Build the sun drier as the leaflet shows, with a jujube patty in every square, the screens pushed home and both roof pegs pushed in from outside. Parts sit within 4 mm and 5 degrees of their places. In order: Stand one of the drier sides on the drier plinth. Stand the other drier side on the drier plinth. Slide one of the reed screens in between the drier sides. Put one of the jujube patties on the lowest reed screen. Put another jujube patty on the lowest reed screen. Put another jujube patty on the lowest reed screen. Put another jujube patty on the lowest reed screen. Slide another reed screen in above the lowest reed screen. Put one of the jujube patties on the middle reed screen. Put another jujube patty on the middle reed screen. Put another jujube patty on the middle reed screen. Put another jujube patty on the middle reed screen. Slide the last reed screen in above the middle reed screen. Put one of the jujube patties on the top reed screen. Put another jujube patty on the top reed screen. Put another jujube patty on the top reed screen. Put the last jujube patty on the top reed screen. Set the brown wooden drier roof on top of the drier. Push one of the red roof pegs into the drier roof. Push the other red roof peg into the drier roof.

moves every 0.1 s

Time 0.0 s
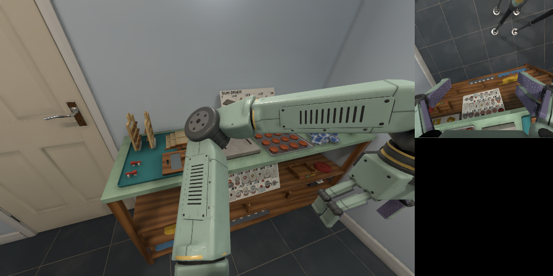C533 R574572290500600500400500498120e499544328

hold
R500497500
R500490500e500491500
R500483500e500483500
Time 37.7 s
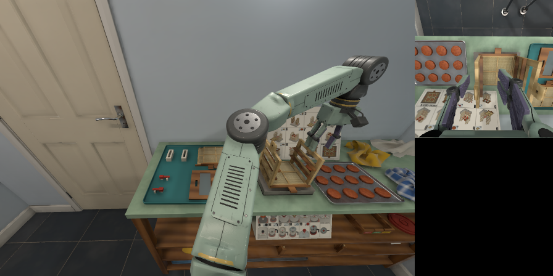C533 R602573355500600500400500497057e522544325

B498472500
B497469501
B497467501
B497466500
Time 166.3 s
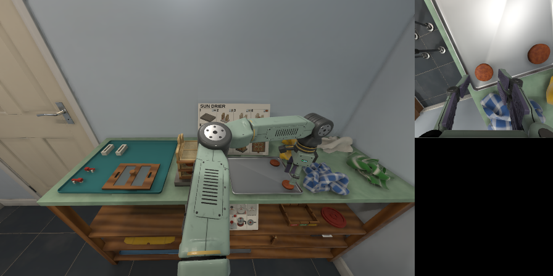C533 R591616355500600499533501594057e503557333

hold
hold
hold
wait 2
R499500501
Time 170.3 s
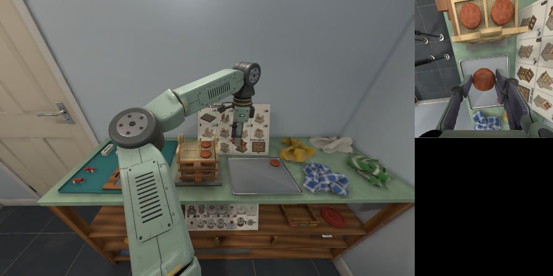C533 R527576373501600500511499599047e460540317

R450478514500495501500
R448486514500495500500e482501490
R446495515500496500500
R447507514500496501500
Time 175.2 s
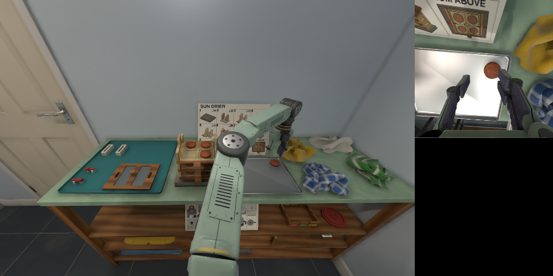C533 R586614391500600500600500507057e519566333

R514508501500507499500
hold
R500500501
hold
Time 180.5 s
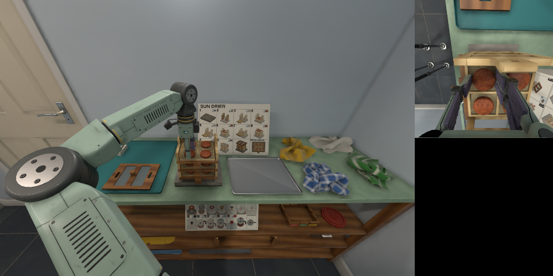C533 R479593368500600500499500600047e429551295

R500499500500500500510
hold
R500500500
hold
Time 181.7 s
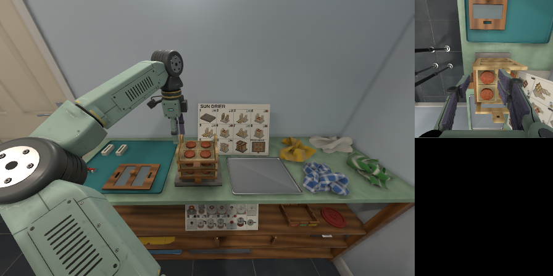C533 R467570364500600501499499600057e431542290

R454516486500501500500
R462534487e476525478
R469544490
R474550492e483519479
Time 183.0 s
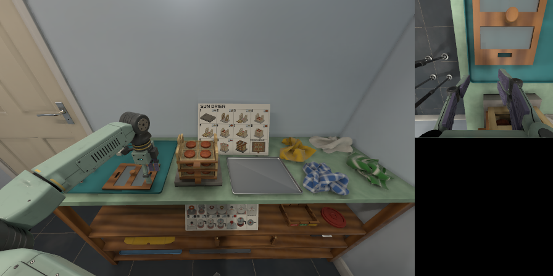C533 R438613355500600500501500600057e413563268

B501501500
B503505500
B506512500
B510521500
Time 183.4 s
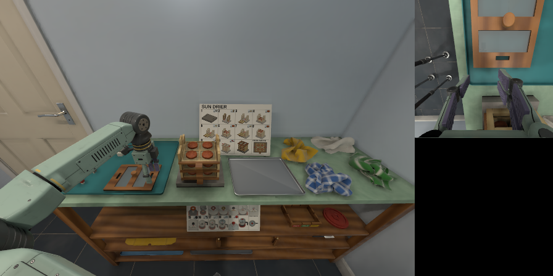C533 R438613355500600500501500600057e414563268

B514528500
B517533500
B519537500
B519537500
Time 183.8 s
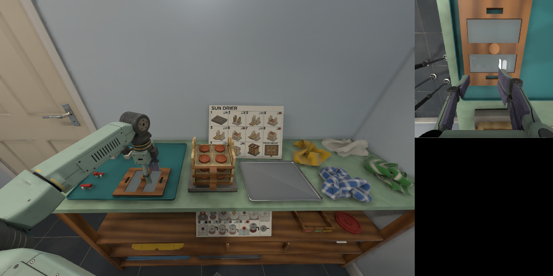C533 R439613355500600500501500600057e415563267

B518534500
B516530499
B512524499
B508517500
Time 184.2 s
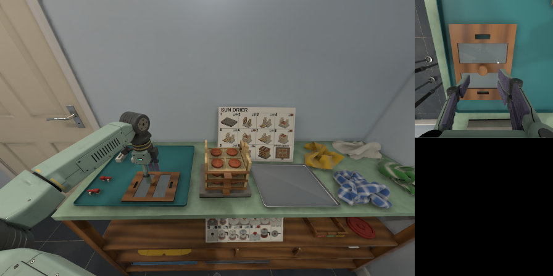C533 R439613355500600500501500600057e414563268

B504507501
hold
hold
hold
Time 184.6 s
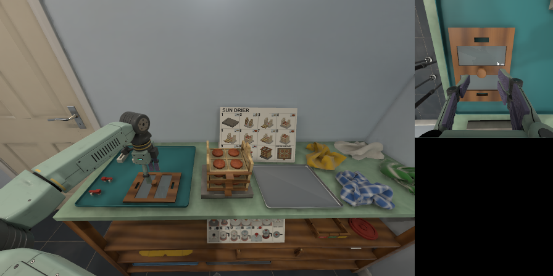C533 R438613355500600500501500600057e413563269

hold
hold
R500500500
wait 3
R500515497500500500488
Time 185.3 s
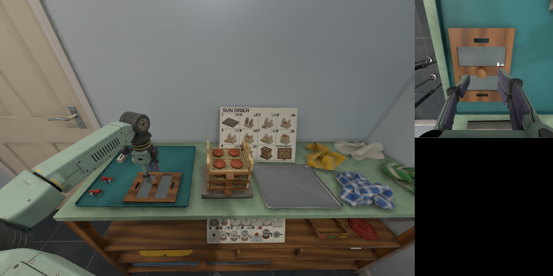C533 R438613355500600500501500600057e413563268

R500529495
R500531496
R500522499
R500512500
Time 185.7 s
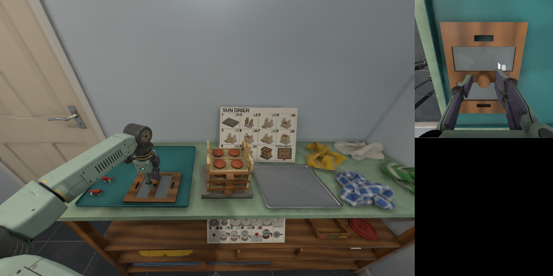C533 R438624353500600500501500600045e412568267

hold
R500500500
hold
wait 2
R500500500500500500460
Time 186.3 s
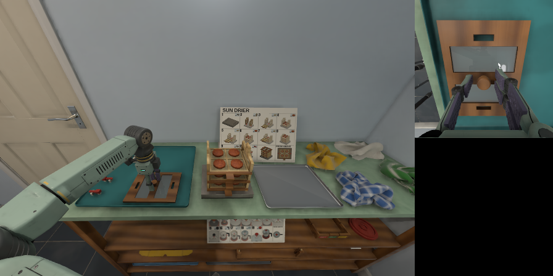C533 R438625353500600500501500600045e412569267

R500500500500500500460
R500500500500500500460
R500500500500500500462
hold
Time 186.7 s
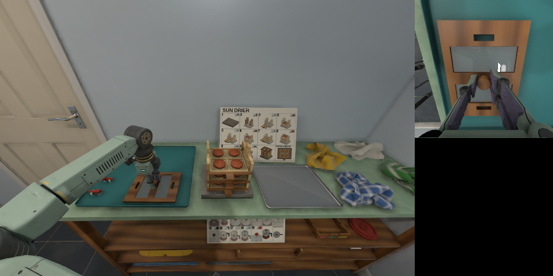C533 R438625353500600500501500600025e412569267

hold
hold
hold
R500492500
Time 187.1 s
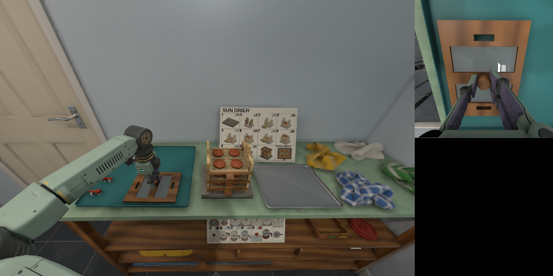C533 R439625353500600500501500600024e412569267

R501478500
R507465501
R516457502
R523454502
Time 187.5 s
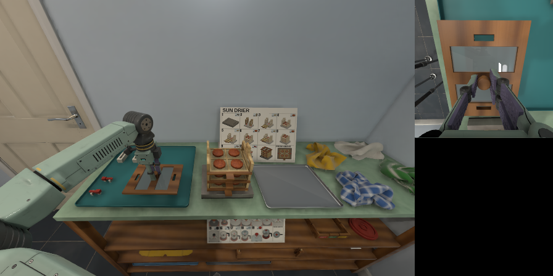C533 R443610354500600501501499600024e413562268

R526454502
R526455503499499500500e511478514
R527455503
R527456503
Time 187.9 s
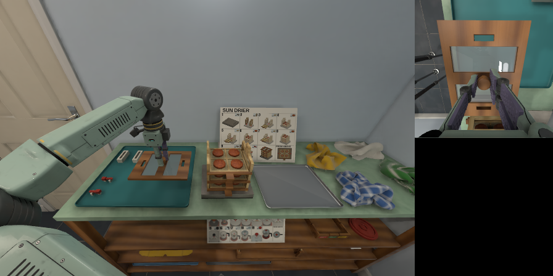C533 R455590355500600500500500600024e418551274

R527455503
R529455503
R530458503
R536464503
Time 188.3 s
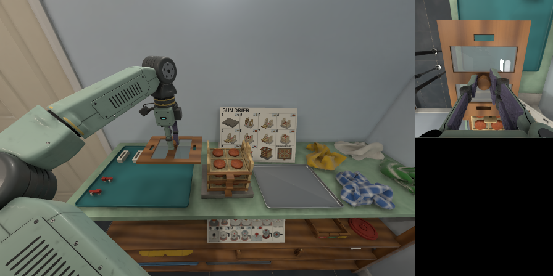C533 R467572356500600500500500600024e426540280

R543476504
R549486505501499500500
R550495505e520492523
R551501505e518503529
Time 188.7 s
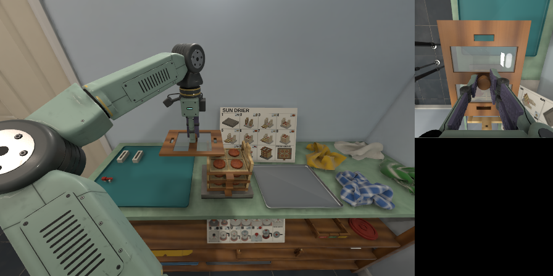C533 R488567359499600500499500600024e435534289

R553503506500500499500e520508534
R553504506e524503530
R552503505e527497525
R546503504
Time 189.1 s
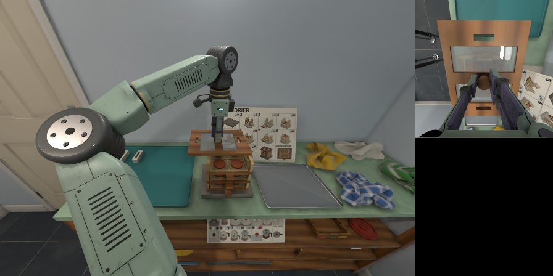C533 R511568361500600500499500600024e445535302

R537503503
R524503502
R510501501
hold
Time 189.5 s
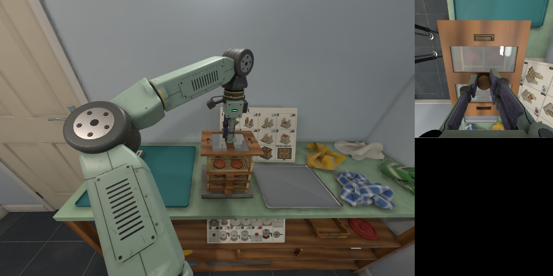C533 R519569362500600500499500600024e452534307

hold
R499501500
R499504499
R499505499
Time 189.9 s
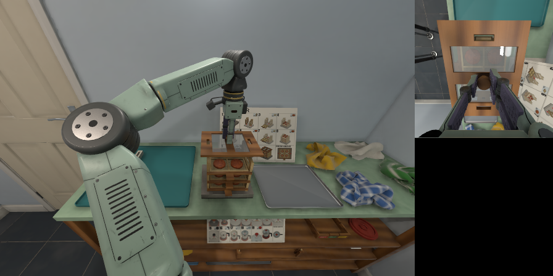C533 R519570362500600500499500600024e452534307

R499506500
R499507500
R500508500
R500511500
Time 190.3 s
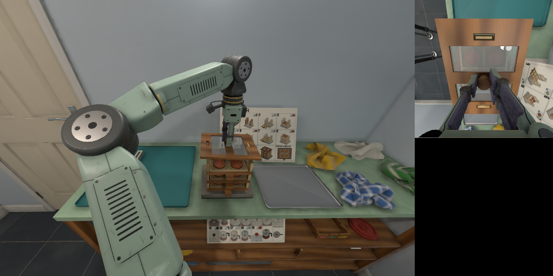C533 R519574362500600500499500600024e451535307

R500513500
R500512500
R500509500
R500506500
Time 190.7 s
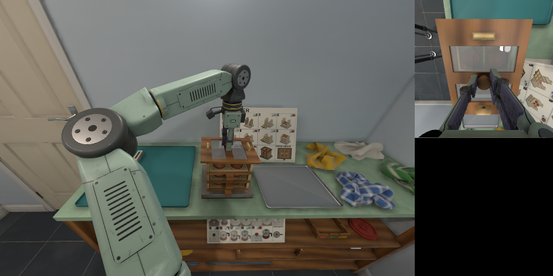C533 R519578362500600500499500600024e449537307

hold
hold
hold
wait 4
R500500500500500500521
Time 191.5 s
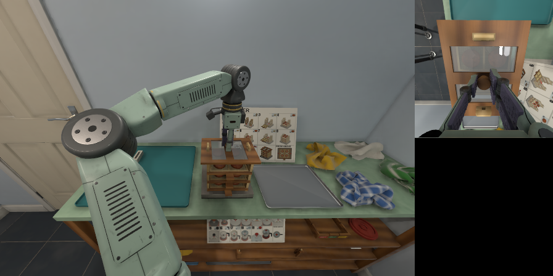C533 R519579362500600500499500600024e449537307

hold
hold
hold
hold
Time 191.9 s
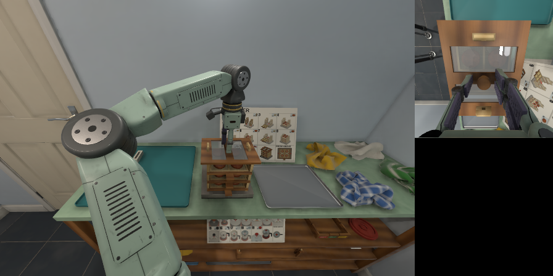C533 R519579362500600500499500600045e449537307

hold
R500492500
R500477500
R495472499
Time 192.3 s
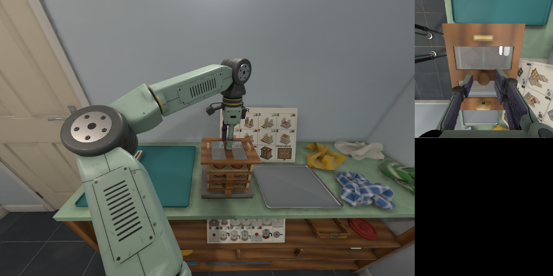C533 R519573362500600500499500600045e450535307

R484478497e495496493
R469490496
R455501495
R446508493
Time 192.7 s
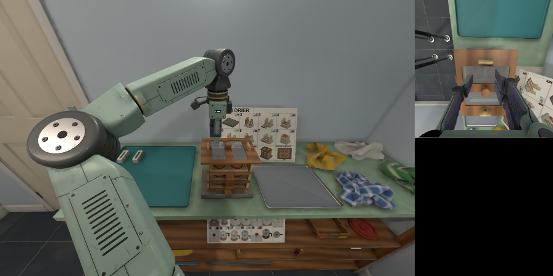C533 R504570360500600501499499600045e443535301

R445511493
R446514494
R447517494e471519476
R447519493499501500500
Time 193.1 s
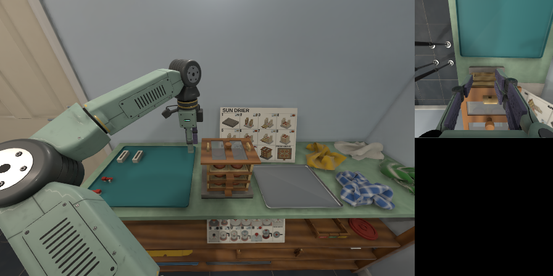C533 R480576357501600501499499600045e430542289

R447520493
R448519494
R448519494500500501500
R448520494
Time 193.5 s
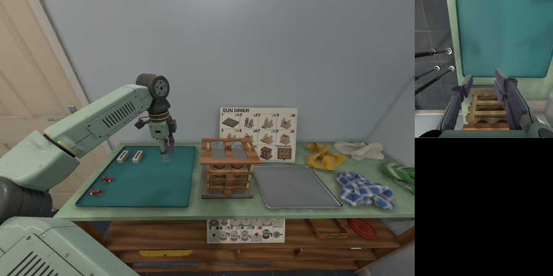C533 R460584354501600500500500600045e420550278

R449520493e488506472
R448520493e491503473
R448519493
R449520494
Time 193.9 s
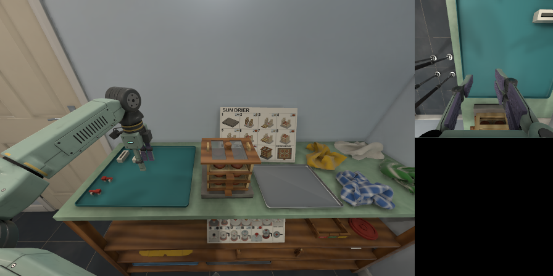C533 R435593351501600500500500600045e415554266

R448520494500501501500
R448520493
R448520493
R448520494
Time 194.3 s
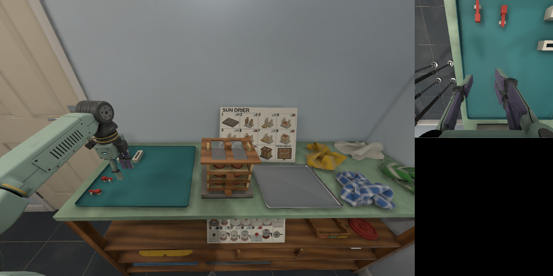C533 R413602348501600500501500600045e412560260

R448520494
R449520494
R448520494
R452518495
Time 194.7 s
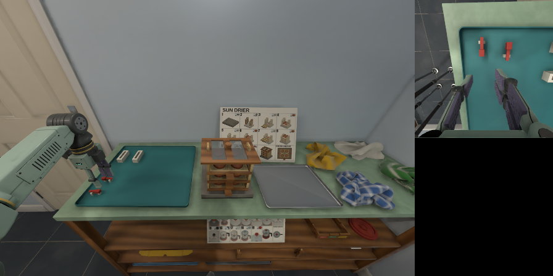C533 R390611345501600500501500600045e411565258

R461515496
R473510497
R488505499500501501500
hold
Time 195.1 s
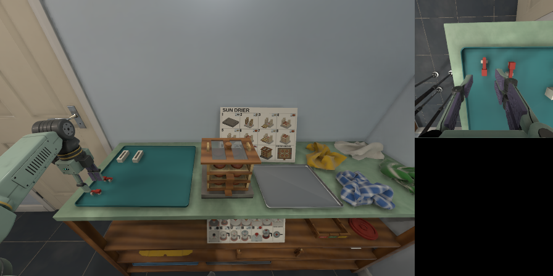C533 R381614344501600500501500600045e411567260

hold
R500499500
R500506500500500500487
R501520500500501500500
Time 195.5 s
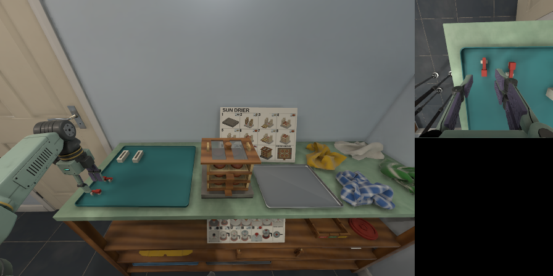C533 R381616344500600500502500600043e410568260

R501527500
R500525500
R500516500
hold
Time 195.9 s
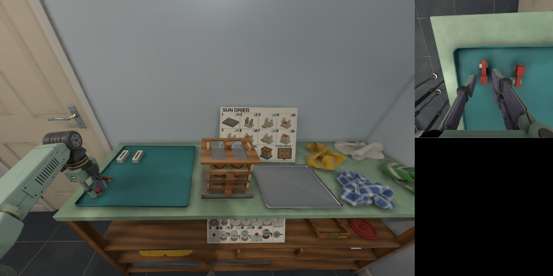C533 R381625344500600500502500600032e410572259

R500501500
hold
hold
R500500500500500500468
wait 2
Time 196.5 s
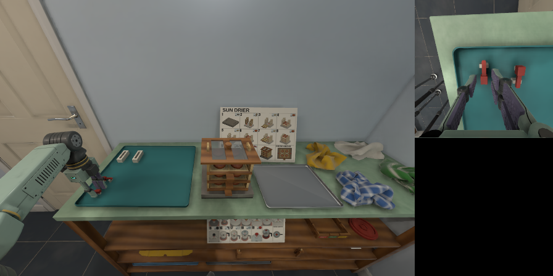C533 R381625344500600500502500600028e410573259

hold
hold
hold
hold
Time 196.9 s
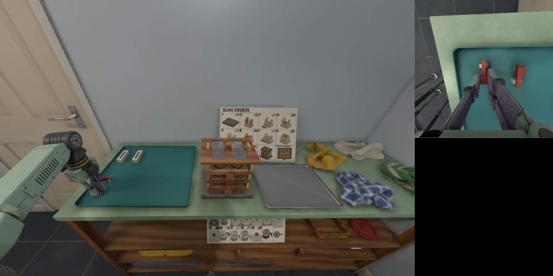C533 R381625344500600500502500600013e410573259

hold
hold
hold
R501492500
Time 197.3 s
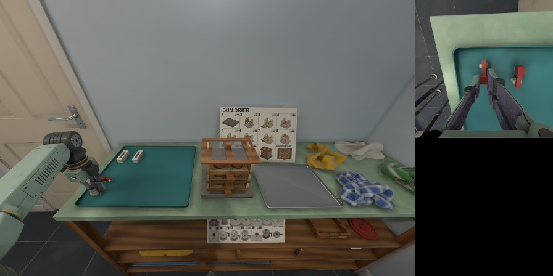C533 R381625344500600500502500600013e410573259

R501479500
R510471501
R527473503e501490498
R541476504
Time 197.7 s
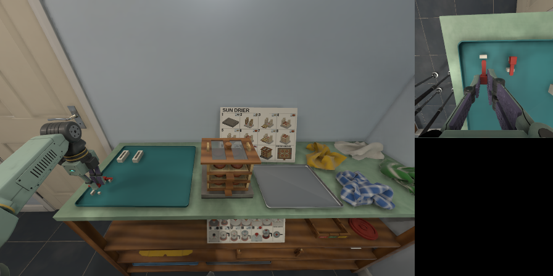C533 R387615344500600500502500600013e410568258

R548477505500500499500
R551478505
R552479506e506475502
R554479506500499499500e507473504
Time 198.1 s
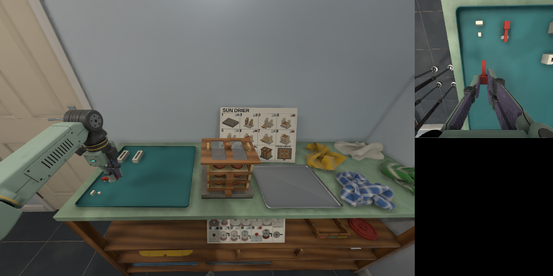C533 R408606347500600500502500600013e412561258

R553479505e507479507
R552479506
R551479506499500498500
R552479506
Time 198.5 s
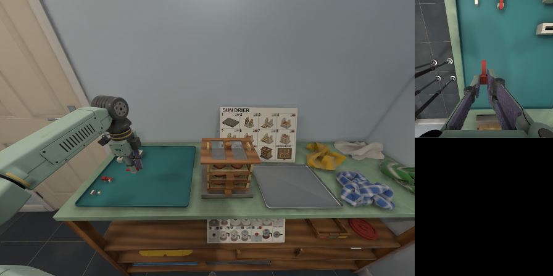C533 R430596349501600500501500600013e415552261

R553479505e509486518
R552479505e508492521
R552479506500499499500e510491523
R553479506
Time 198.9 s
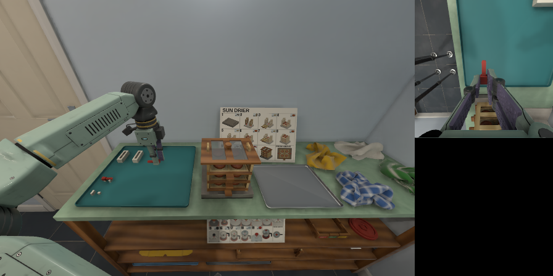C533 R453587351501600500501500600013e419547270

R553478505
R553478505
R552479506
R552480506e520490528
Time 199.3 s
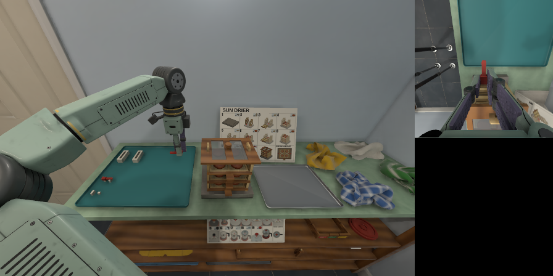C533 R476578354501600500501500600013e427539280

R553480505e521493530
R553484506500499499500e522497533
R554488506e525500535
R556493506500500499500e528498533
